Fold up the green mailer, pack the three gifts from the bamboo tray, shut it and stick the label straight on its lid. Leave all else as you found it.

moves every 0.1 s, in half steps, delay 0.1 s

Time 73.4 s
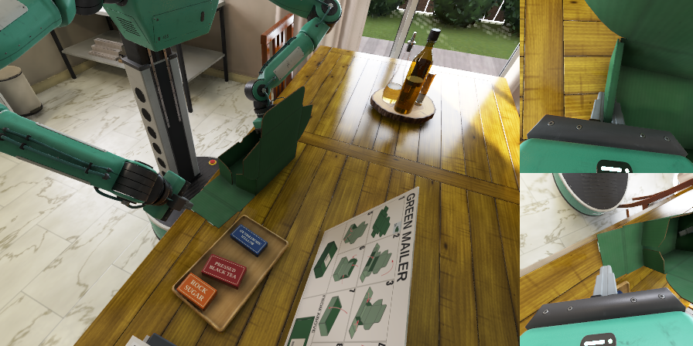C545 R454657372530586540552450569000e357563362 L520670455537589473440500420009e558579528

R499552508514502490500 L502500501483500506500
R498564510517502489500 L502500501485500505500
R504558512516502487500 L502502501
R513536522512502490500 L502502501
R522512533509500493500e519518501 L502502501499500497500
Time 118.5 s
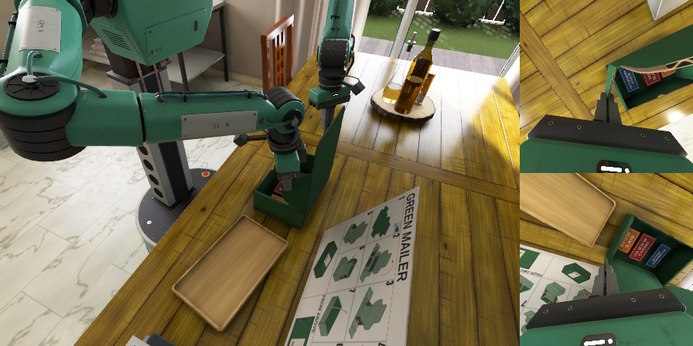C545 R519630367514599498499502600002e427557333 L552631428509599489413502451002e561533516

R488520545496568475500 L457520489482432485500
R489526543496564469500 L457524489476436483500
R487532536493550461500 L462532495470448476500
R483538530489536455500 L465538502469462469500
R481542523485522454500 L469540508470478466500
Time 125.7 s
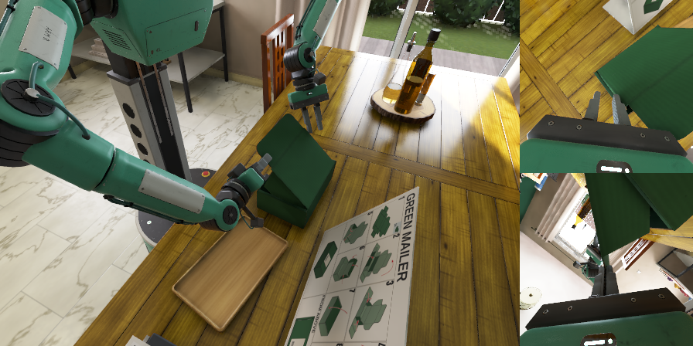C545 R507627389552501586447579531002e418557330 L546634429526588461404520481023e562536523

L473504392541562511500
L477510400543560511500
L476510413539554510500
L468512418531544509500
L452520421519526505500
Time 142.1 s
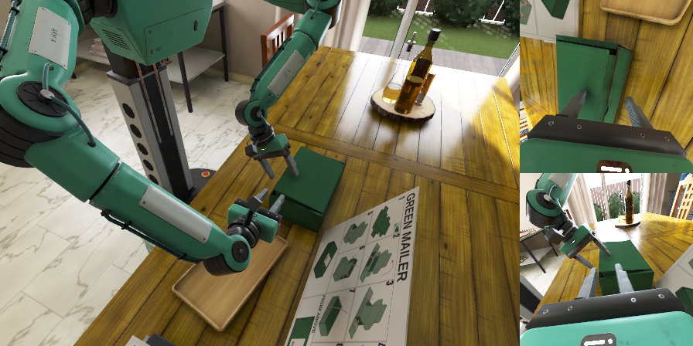C545 R511636365545521587589500454034e422559331 L522655401547585476424552539076e545558475

hold
L499500502502500505500
hold
hold
hold
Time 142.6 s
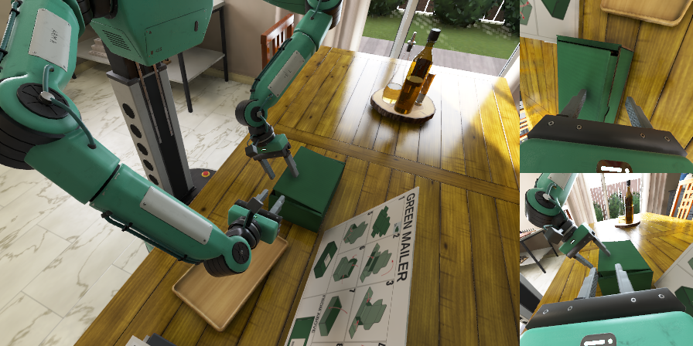C545 R512636365545521587589500454034e422559331 L522655400546586476424552539075e545558475

R524520517500500500493 L503492486508500518500
R546542532500498500486 L509482469516500531500
R558554540 L516476457517502536500
R555550537 L512474460516502533500
R532538529 L504480476510500521500
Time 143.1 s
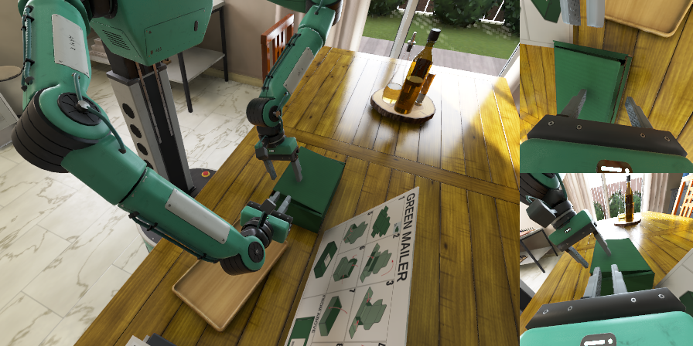C545 R520644370544521587589500455020e431566336 L523652394530594485416534543074e545556476

R511524517 L498490493502500507500
R502514507
R501512504
R499516502
R499518502 L501500503
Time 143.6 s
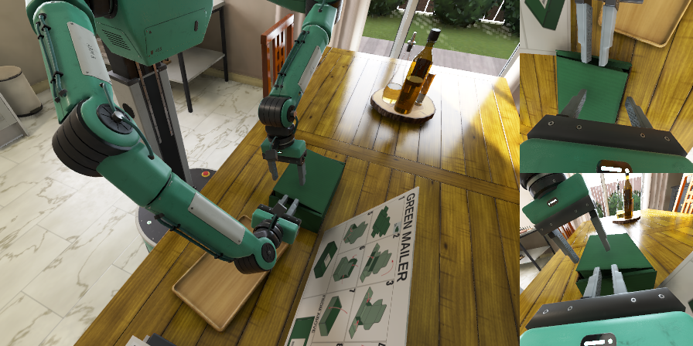C545 R524651373544521587589500455020e437572341 L524650391521597489414524545074e545556475

R497516503 L509500499
L515500495
L512500496
hold
L502500501
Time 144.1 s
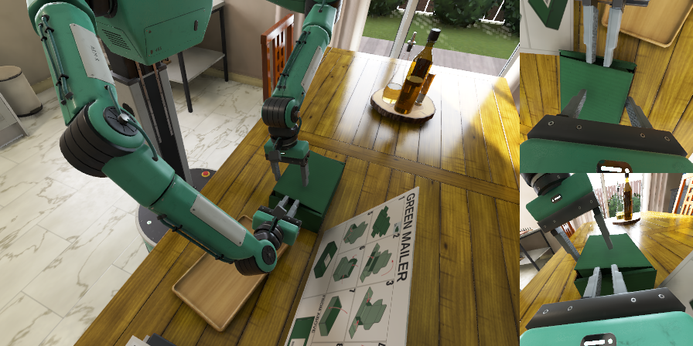C545 R525652373545519588589500455020e437575342 L526650390521597488414524545075e545557475

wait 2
L504500499
L507498498
L508488496e499488496
L508476496
L510466497
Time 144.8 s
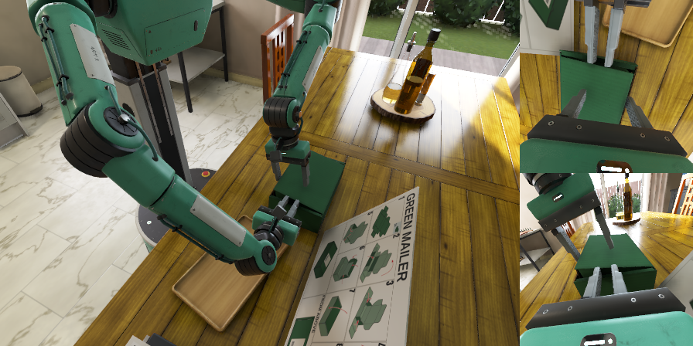C545 R525652373545518588589500455020e437575342 L527649390521597489414523545075e545556475

L510460495
L513454494
L515454493
L519454490
L521456489
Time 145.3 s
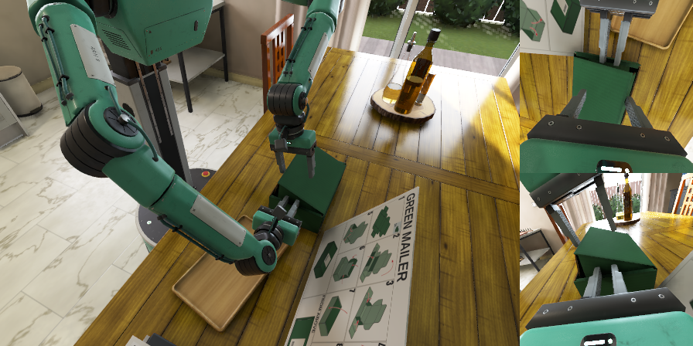C545 R525652373545518588589500454020e437575342 L529639389521597489414524545075e547550476

L526458488
L528462487e499478496
L528468487
L526474488
L518484492499500497500
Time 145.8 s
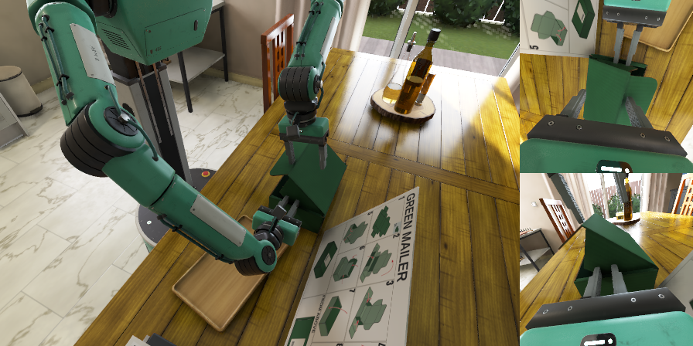C545 R525652373545518587589500454020e438575343 L534629386520597489414523545075e547544476

hold
hold
hold
L487478506496484501491
L469460514492468504475
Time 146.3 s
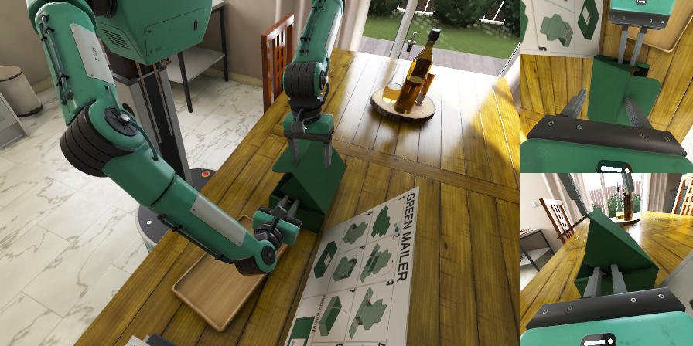C545 R525652373545518587589500454020e437575343 L536626385521597489414523545075e547543476

L454466522488448504500
L447486523486434508484e501496503
L445496523486428510500e499502497
L445500523486426510484
L444506524486424510500
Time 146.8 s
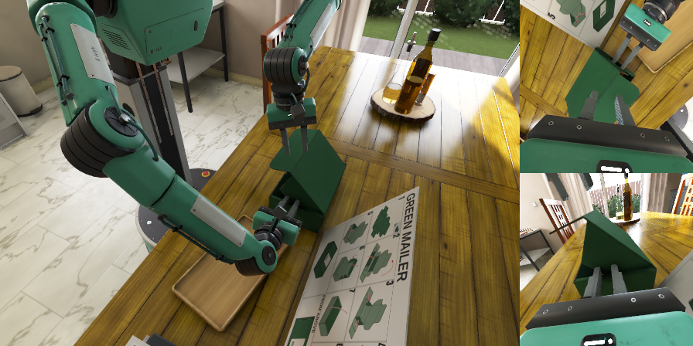C545 R525652373545518588589500454020e437575343 L525620390521597489402521497034e548540478

L446514525486424510492
L445528523486426510500e497532497
L445540523484426509490e494540494
L445548523484424509500e493550495
L449546522486430510500e491550495
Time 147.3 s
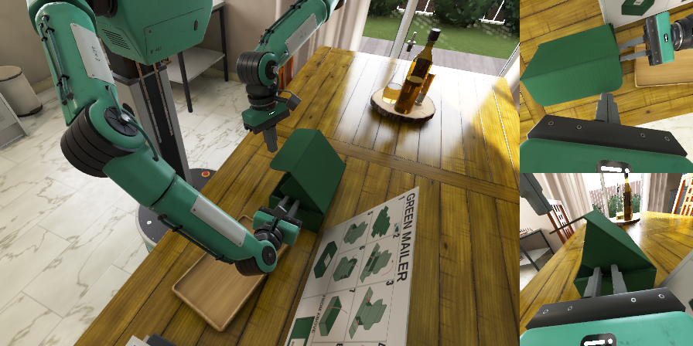C545 R525652373545518587589500454020e437575343 L510626396520597489427508432000e547548477

L469530514492456505500e494534498
L489510507
hold
hold
L501498503499500502500
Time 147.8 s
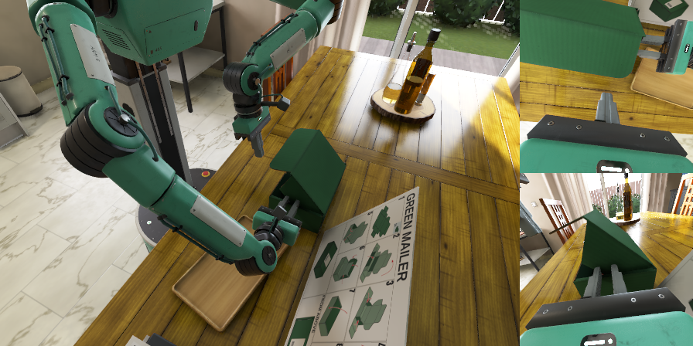C545 R525652373545518587589500454020e437575342 L503633399520597490453500412000e546555476

hold
L508512496494502487500
L521536489483504464500
L527550484474506450500
L530552483471506445500e471520464
